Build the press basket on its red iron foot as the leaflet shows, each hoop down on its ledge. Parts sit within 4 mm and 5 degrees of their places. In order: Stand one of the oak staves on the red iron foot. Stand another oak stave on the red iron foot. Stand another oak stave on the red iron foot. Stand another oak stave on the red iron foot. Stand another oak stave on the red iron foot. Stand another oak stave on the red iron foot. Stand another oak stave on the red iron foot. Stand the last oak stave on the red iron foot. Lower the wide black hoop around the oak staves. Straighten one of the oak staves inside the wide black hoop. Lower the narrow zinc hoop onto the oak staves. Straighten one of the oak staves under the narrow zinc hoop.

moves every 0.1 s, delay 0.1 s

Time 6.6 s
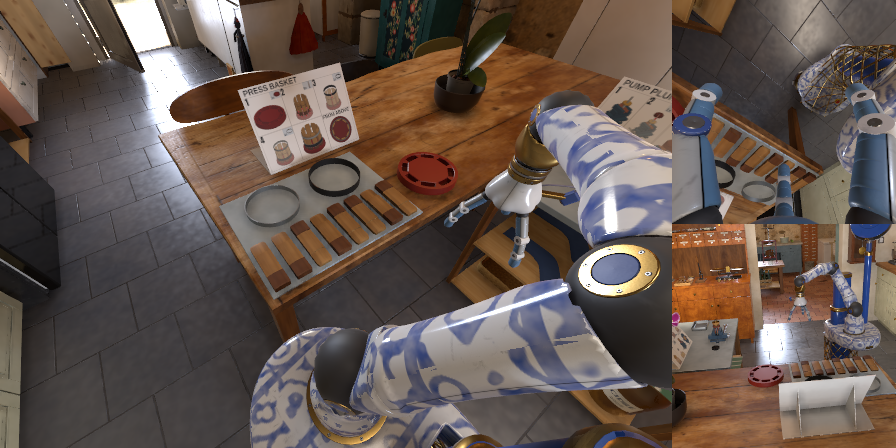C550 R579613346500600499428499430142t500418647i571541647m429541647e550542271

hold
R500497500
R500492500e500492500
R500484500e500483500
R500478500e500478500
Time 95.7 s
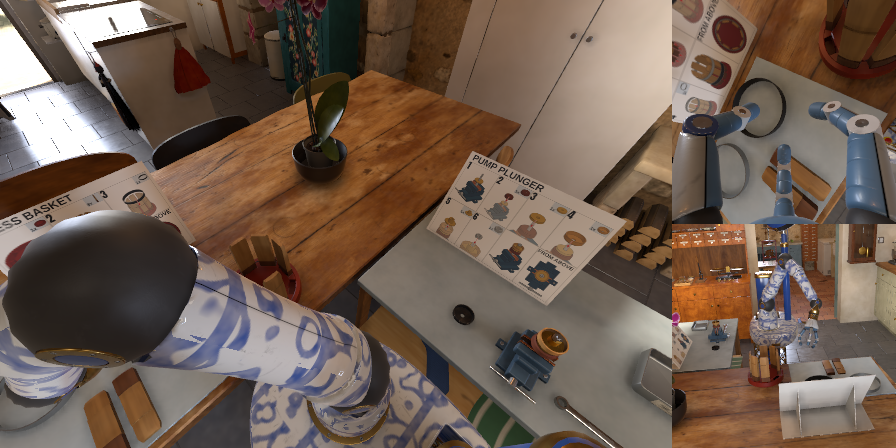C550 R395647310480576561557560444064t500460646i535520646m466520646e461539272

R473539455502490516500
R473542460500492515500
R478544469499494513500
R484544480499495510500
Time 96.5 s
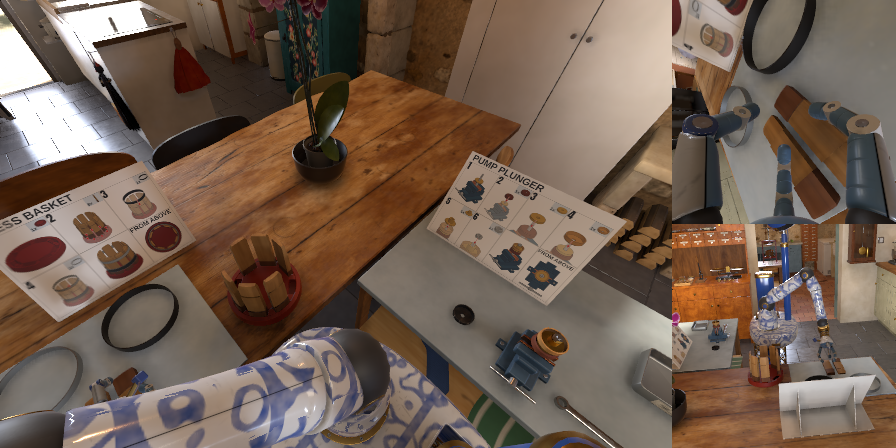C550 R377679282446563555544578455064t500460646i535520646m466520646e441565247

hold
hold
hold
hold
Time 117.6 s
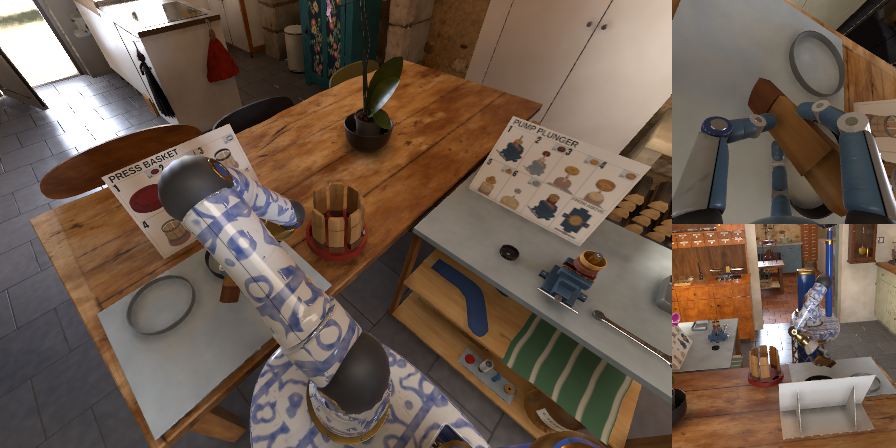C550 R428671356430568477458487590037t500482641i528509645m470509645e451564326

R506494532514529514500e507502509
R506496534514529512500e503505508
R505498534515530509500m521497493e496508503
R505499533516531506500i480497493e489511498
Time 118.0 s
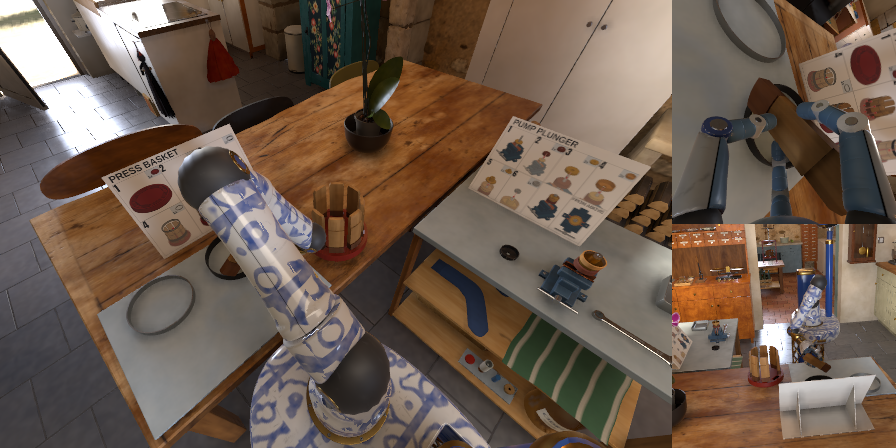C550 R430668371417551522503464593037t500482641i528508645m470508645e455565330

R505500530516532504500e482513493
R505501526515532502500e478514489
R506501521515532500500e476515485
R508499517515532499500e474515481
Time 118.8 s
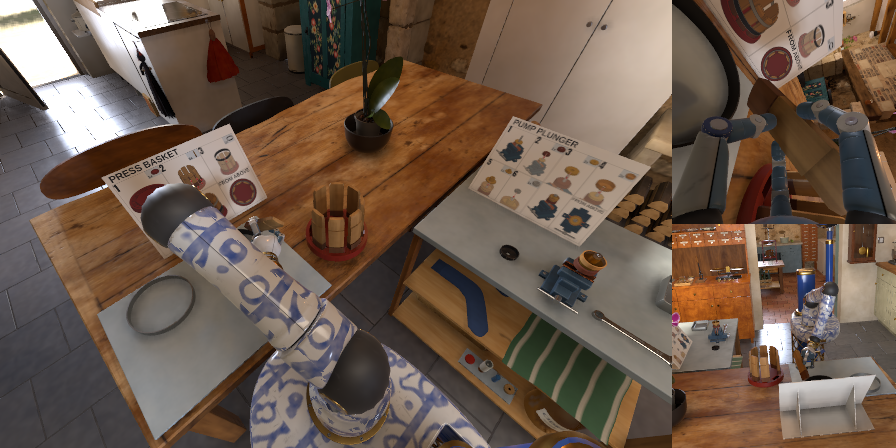C550 R441666394481520596569433527036t500482641i528508645m470508645e439576319

R518494510503535496500
R517495512499535497500
R513496514494534498500
R510497516490533499500
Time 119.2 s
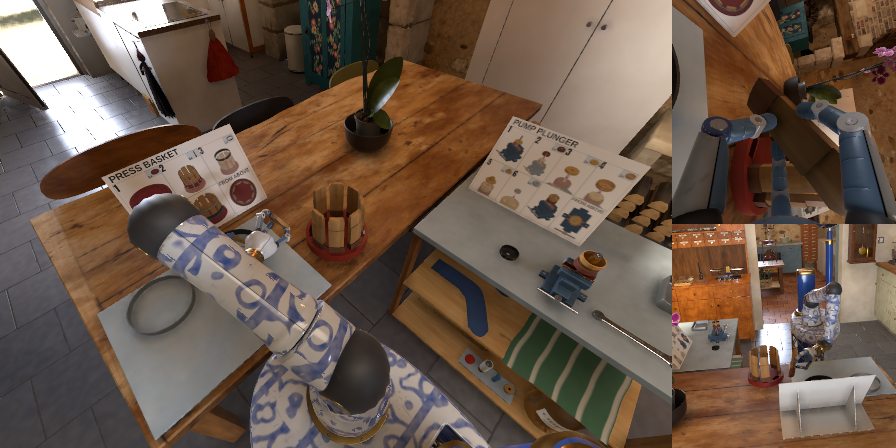C550 R450664398526517595570429494036t500482641i528508645m470508645e438576318

R508498519485531501500
R509498520481529502500
R512499519478526503500
R514500516475523505500
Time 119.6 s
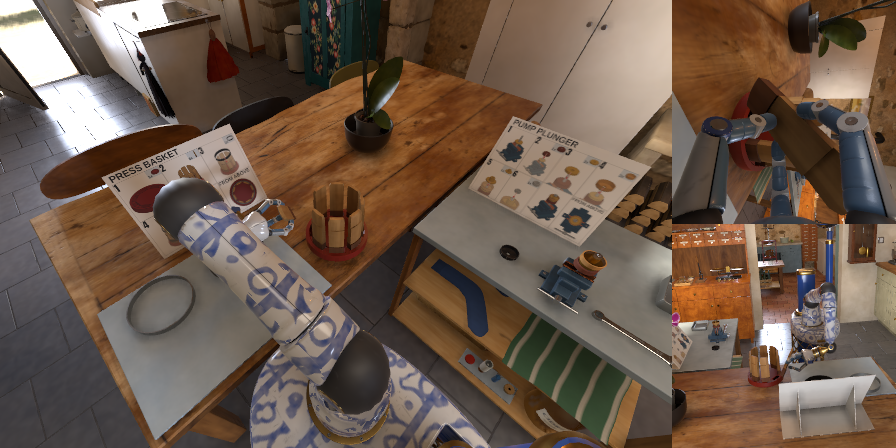C550 R457663407568537564562424478036t500482641i528508645m470508645e447576331

R515500513473520507500
R517499510473518509500
R517500507474514511500
R516500506477511511500
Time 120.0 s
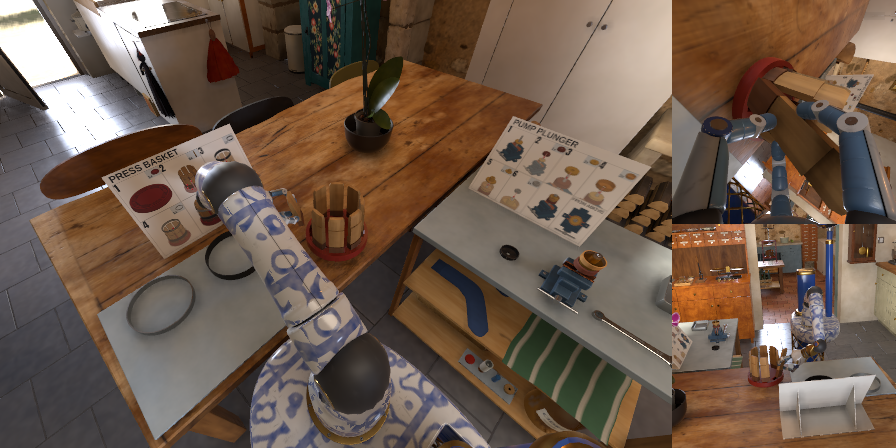C550 R465664411575562523565425489036t500482641i528508645m470508645e460581345

R514502504484507509500
R511505502491504505500
R507504500496502502500
hold
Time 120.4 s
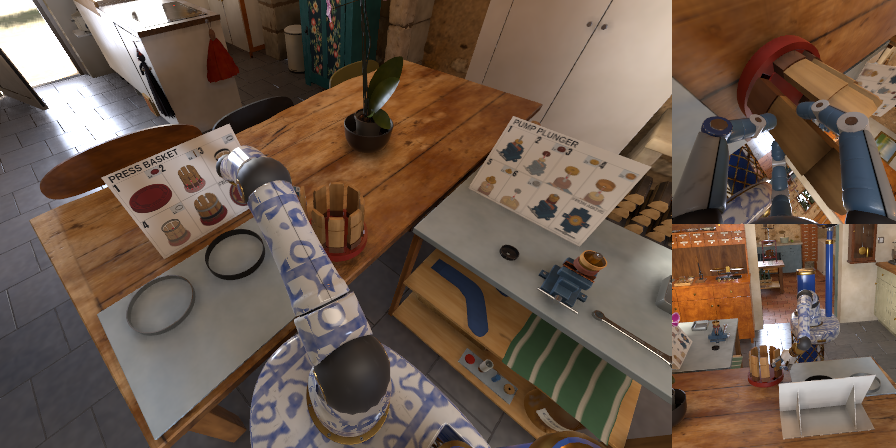C550 R469665412569572503572431498036t500482641i528508645m470508645e466584350

hold
hold
hold
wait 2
R506502500
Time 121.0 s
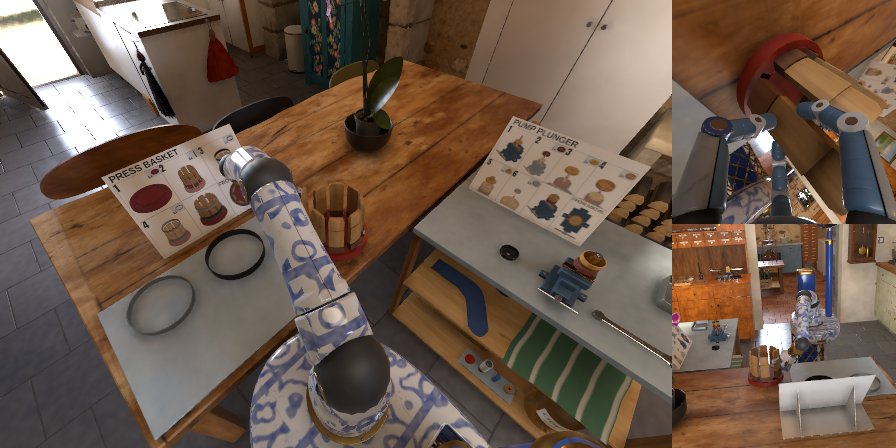C550 R470666412569572502572431498036t500482641i528508645m470508645e467584350

R511505500
R512507500
R510508499500501501500
R507509499
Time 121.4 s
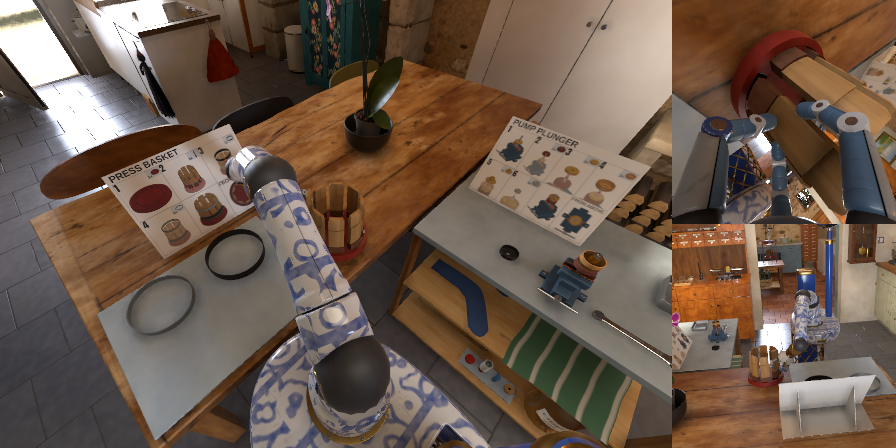C550 R474668412569572502572431498036t500482641i528508645m470508645e468584351

R503509500
R500509500
R500508500
R500508500
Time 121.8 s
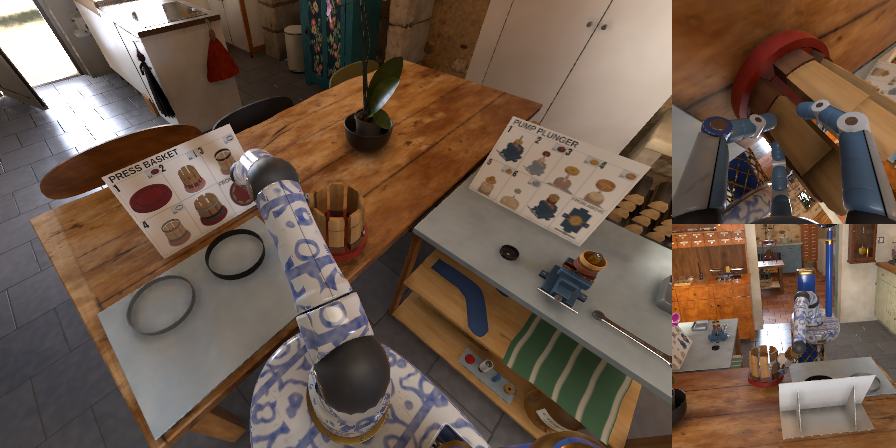C550 R475673411568573501573432498036t500482641i528508645m470508645e469586352

R500508500
hold
hold
hold
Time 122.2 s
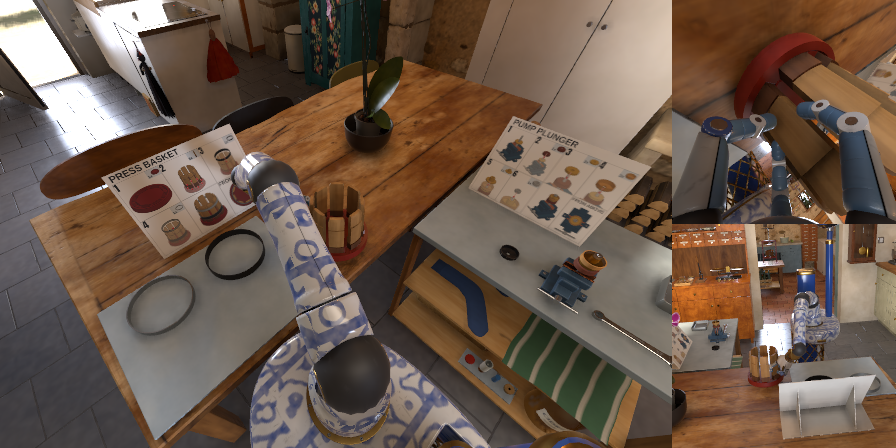C550 R475675412569573501573432498036t500482641i528508645m470508645e469587352

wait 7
R499500500t500499500i481496493m520495493
R499501500t500496501i485498495m516498495
R498501499t500487504i495504499m506504499
R497502499t500481505i504510502m497509502
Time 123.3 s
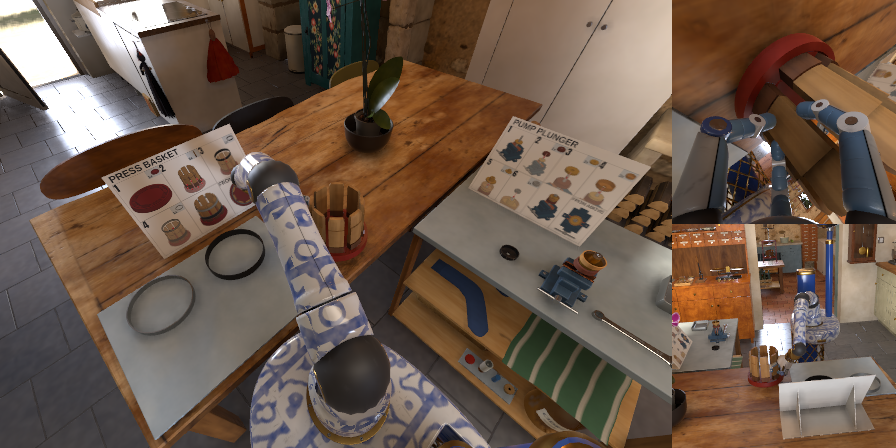C550 R475675412568573501573432498037t500481642i529508645m470508645e469587352

R497503500t500484504i506510502m495510502
R497502500i506508501m494508501
R497502499i503506500m496507500
R497501499i501503500m499503500
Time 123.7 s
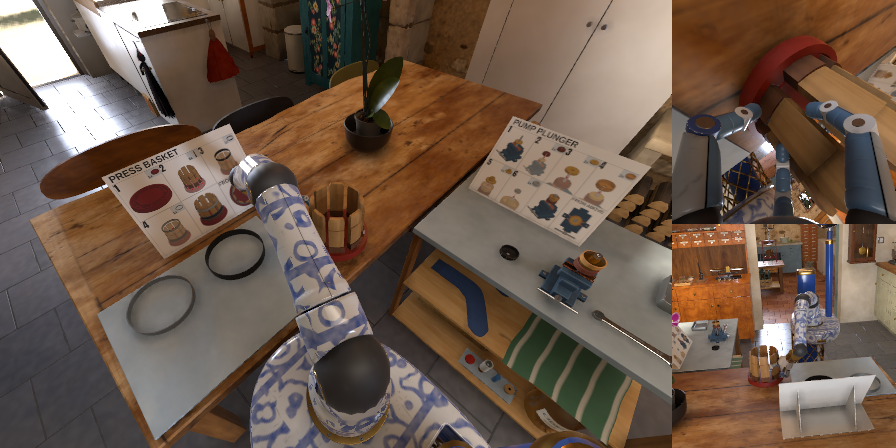C550 R474676412568573501573432498061t500462647i534518647m466518647e468589352

R494499500i499501500m501500500
R490497500
R486495500
R483495500502500500500
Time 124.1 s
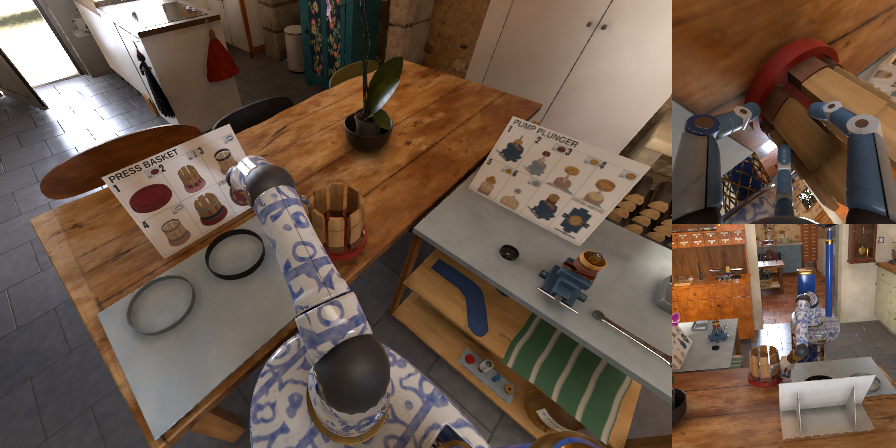C550 R471676411568573501573432498063t500461647i534520647m466520647e467590352

R481498499508498500500
R480502499516495501500
R480504497524493503500
R481505494530491505500
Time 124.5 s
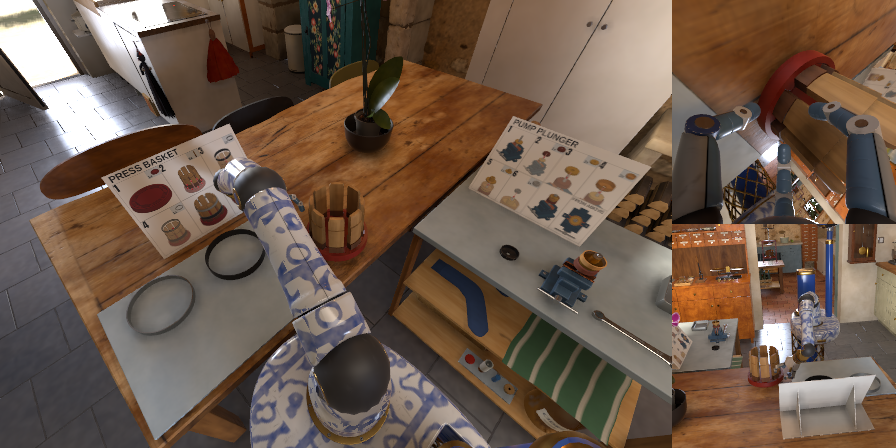C550 R463675412568573512574433492063t500461647i534520647m466520647e462588349

R482505492531490509500
R483504492530490512500
R483502491528489516500
R481501490523486520500
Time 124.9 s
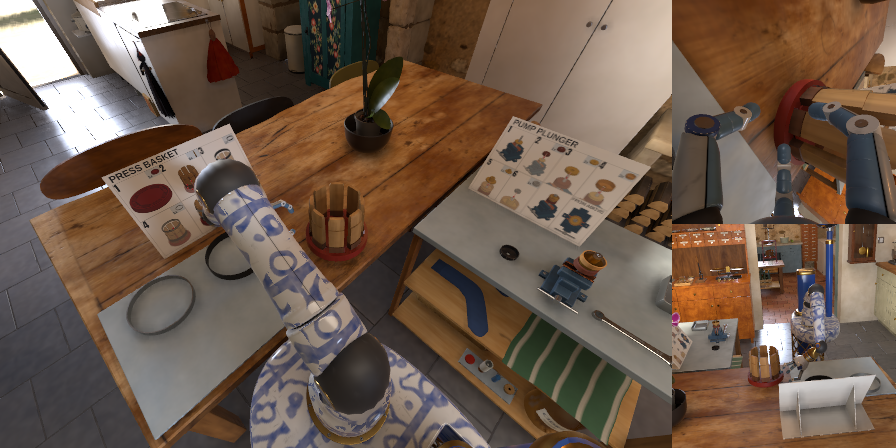C550 R454677410555566551583450476063t500461647i534520647m466520647e453575336

R479500488513483523500
R479501487502480523500
R478499487492477519500
R478497488485474514500
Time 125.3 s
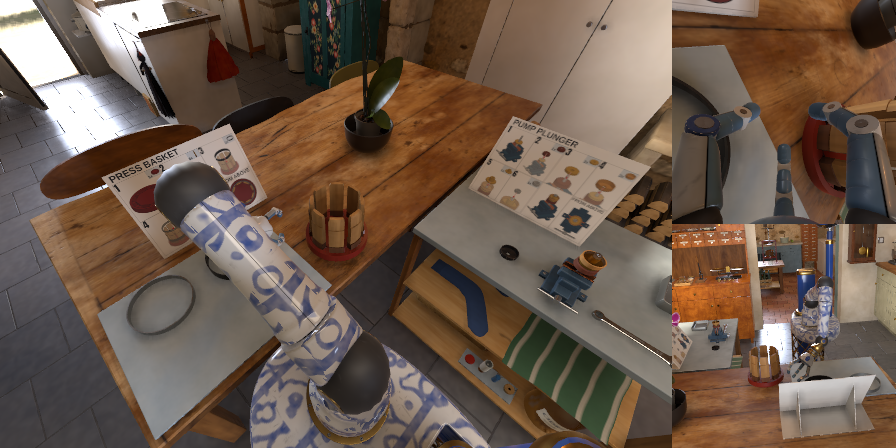C550 R443678404513568572599487495063t500461647i534520647m466520647e451563324

R479494491481473510500
R481493494478474507500
R482494494475476504500
R480496493472479503500
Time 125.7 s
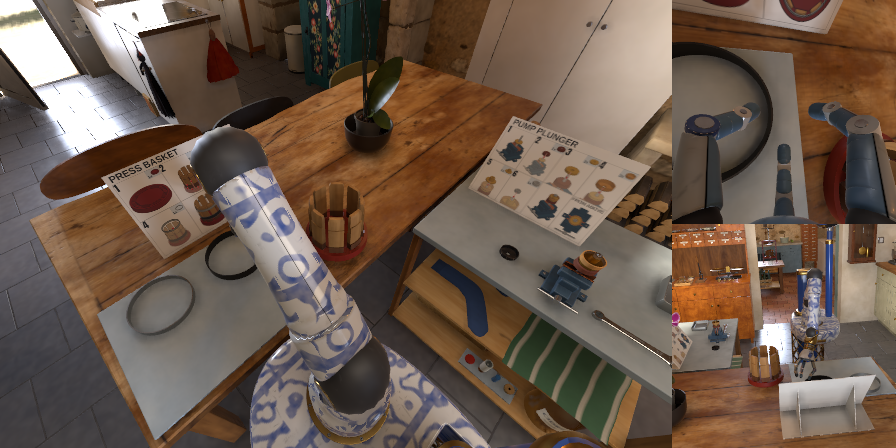C550 R434677399483583553596501529063t500461647i534520647m466520647e465556329

R476499490471486498500
R474502489472493490500e465528501
R475502489480500482500
R482502492489505478500
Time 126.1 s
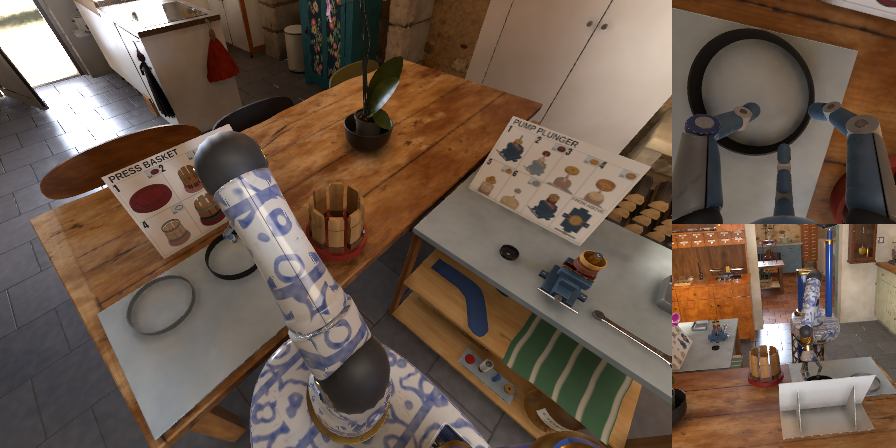C550 R425677393481598511588512545063t500461647i534520647m466520647e460561331

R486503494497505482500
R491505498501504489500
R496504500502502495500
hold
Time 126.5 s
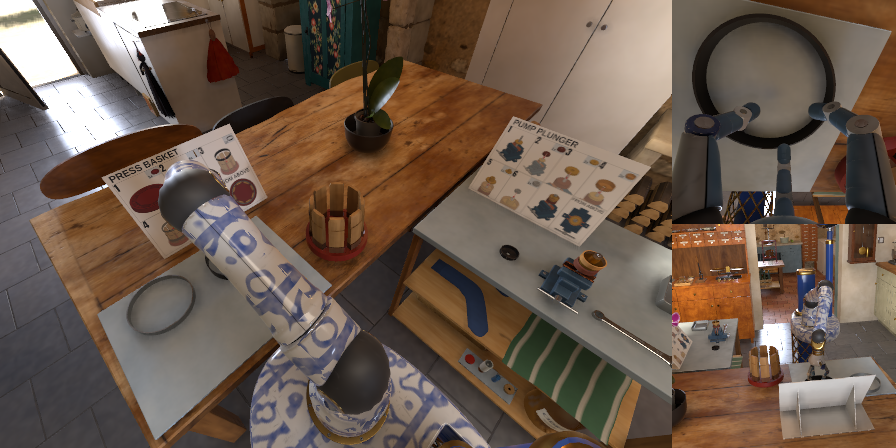C550 R420679390508600503592491538063t500461647i534520647m466520647e445573326

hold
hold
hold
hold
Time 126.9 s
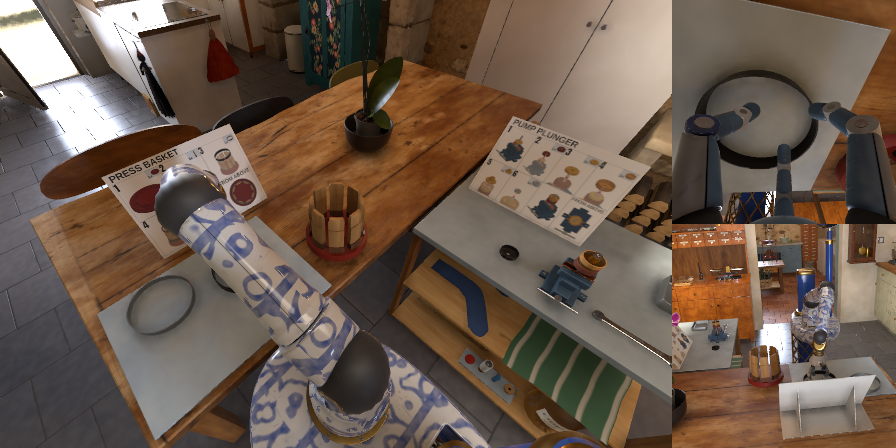C550 R420679390509600503592491538063t500461647i534520647m466520647e444573326

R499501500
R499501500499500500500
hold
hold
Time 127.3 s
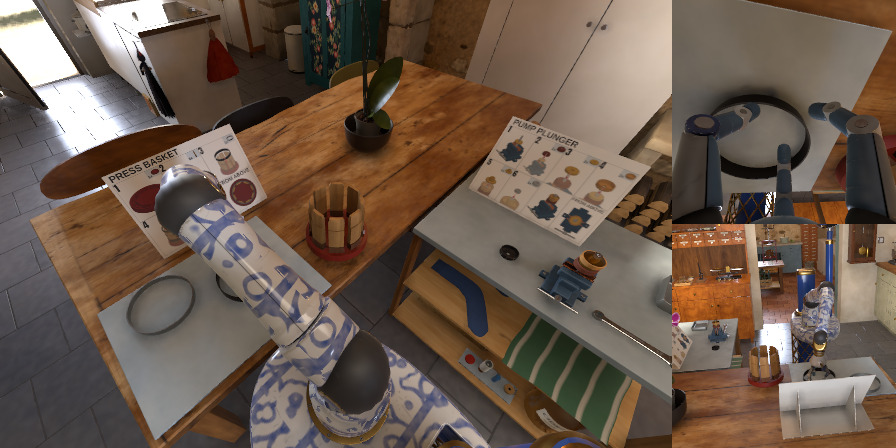C550 R420679390509600503592491538063t500461647i534520647m466520647e444574326

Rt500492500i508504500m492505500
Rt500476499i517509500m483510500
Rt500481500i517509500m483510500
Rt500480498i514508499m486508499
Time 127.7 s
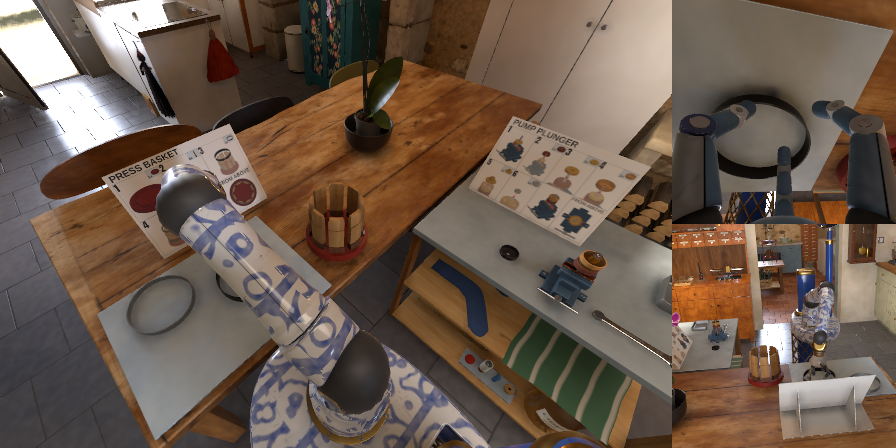C550 R420679390509600503592491538080t500451647i541524647m459524647e444574326

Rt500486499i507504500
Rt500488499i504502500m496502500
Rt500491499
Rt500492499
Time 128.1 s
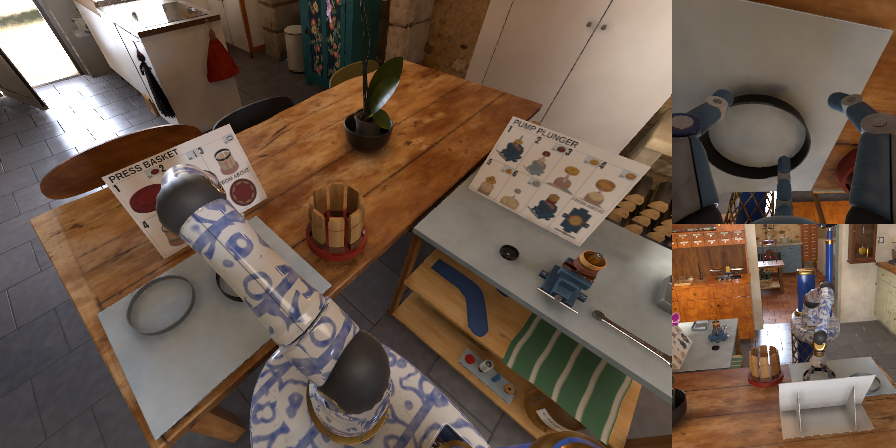C550 R420679390509600503592491538116t500429646i555531647m445532646e444574326

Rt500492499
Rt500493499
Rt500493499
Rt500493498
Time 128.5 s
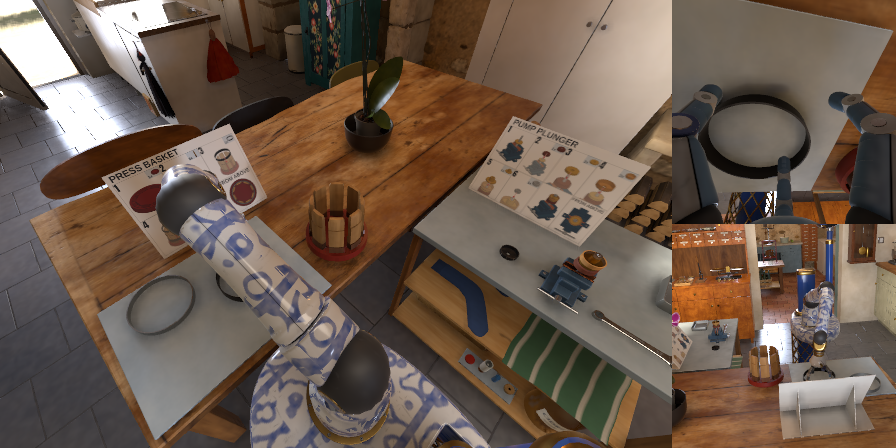C550 R420679390509600503592491538124t500417644i555531647m445532647e444574326

R501500499t500493498
R504501494t500493497
R509501488t500493497
R515501480t500493497
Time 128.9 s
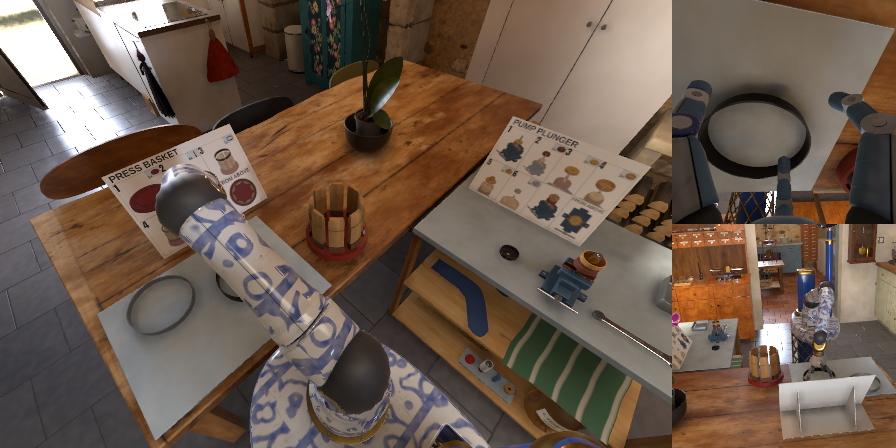C550 R421679389509600503592491538129t500409642i555531647m445532647e445573326

R520502473t500494497
R523503470
R522503471
R516502478
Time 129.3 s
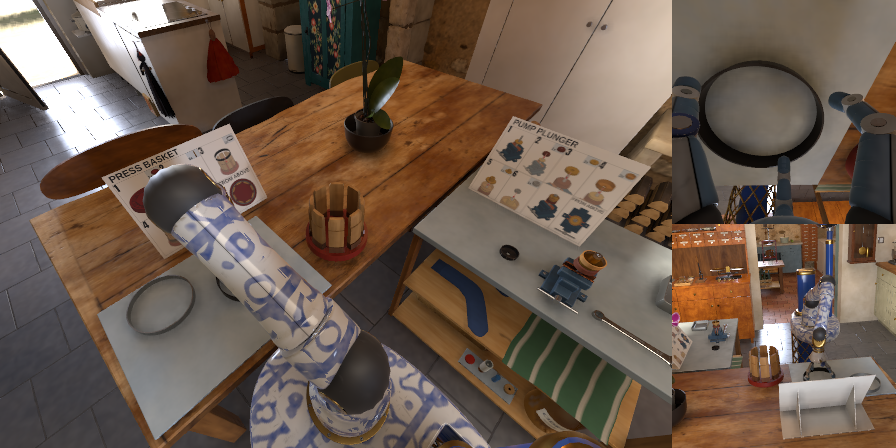C550 R430681377508600503592491538135t500401638i555531647m445532647e447563319

R511501486
R505501493t500501500
hold
hold
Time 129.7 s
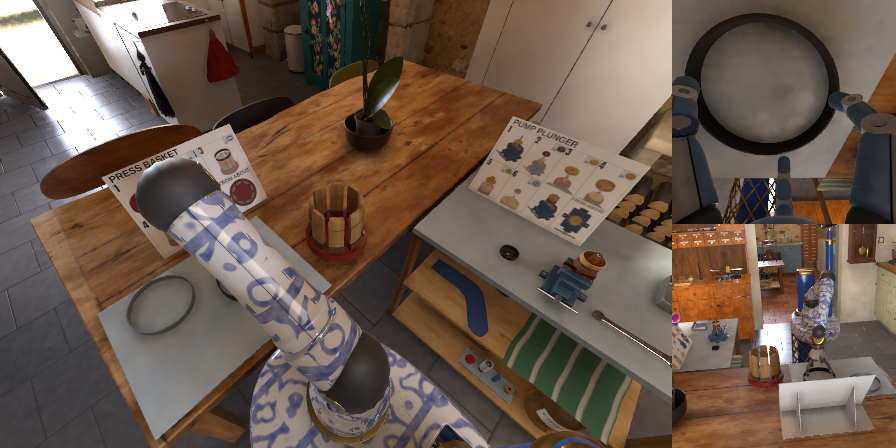C550 R434681371508600503592491538135t500401638i555531647m445532647e448561318

hold
R500504500
R500509500
R500511501
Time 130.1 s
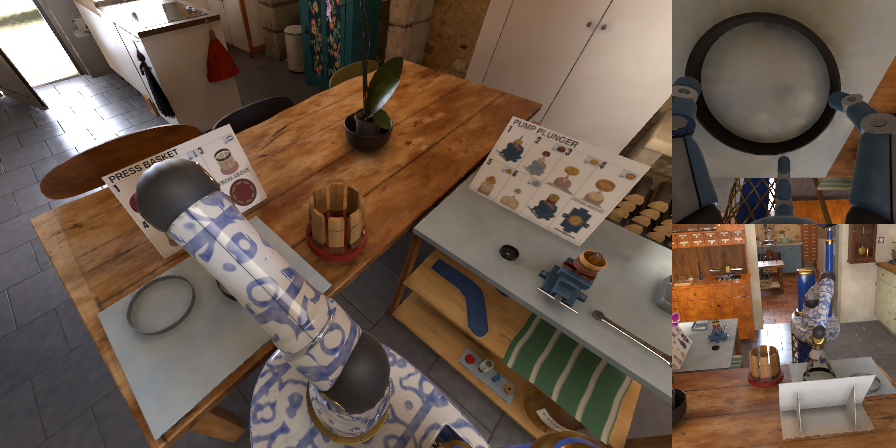C550 R433683371509600502592491538134t500402638i555531647m445532647e448562318

R500511501
R500511500
R500511500
R500510500
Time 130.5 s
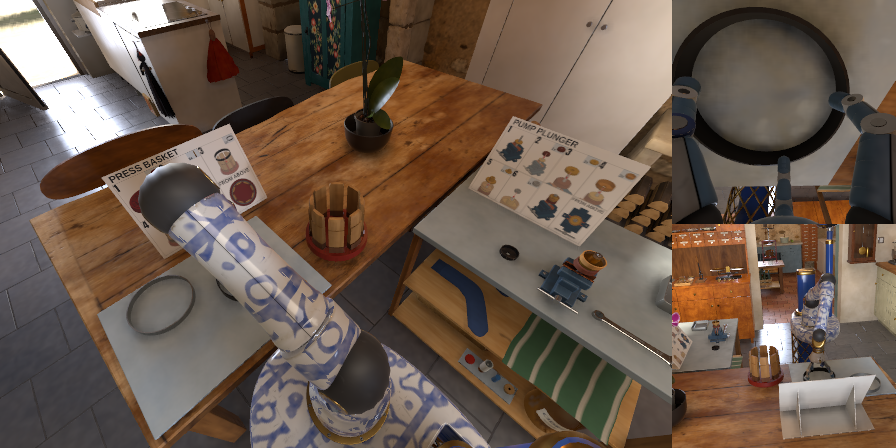C550 R433687371509600502592491538134t500402638i555531647m445532647e447564320

R500509500
R500506500
hold
hold
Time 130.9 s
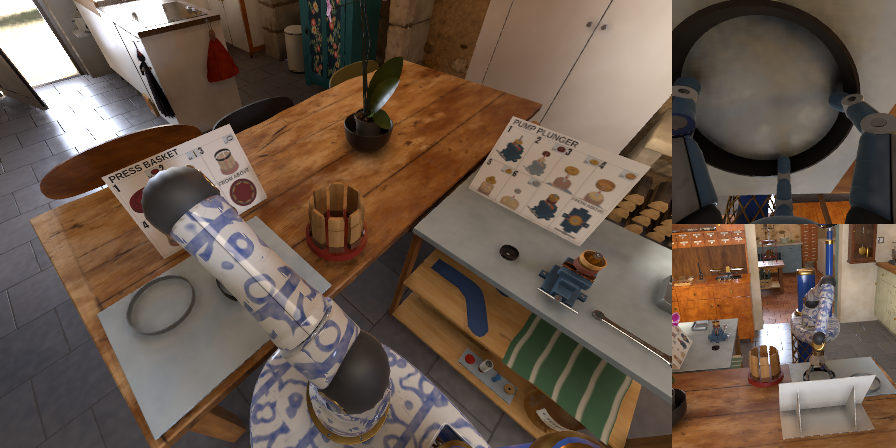C550 R433691371509600502592491538134t500402638i555531647m445532647e446567321

hold
Rt500501501i504503501m496502501
Rt500489492
Rt500486489i504503501m496503501
Rt500487489i505503500m495503500
Rt500492492i506503500m494504500
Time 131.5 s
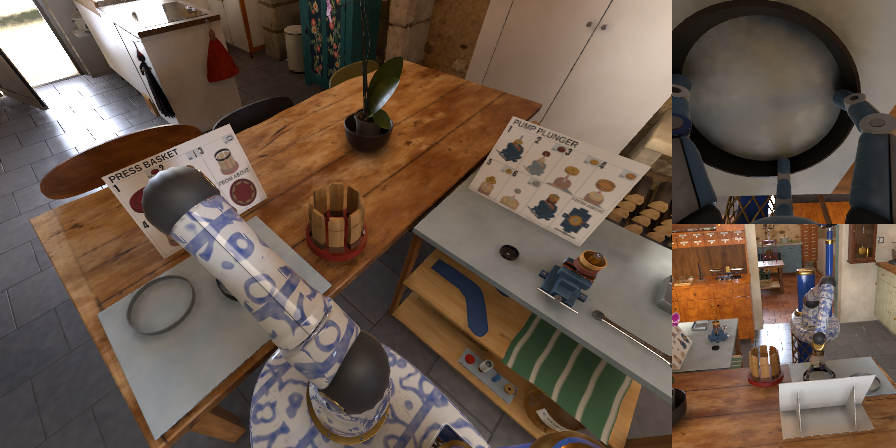C550 R433691371508600502592491538142t500395633i559534648m441534648e446567321

Rt500494494i507504499m493505499
Rt500496495i510506497m490507497
Rt500497496i513508496m486510495
Rt500496496i516510494m483511493
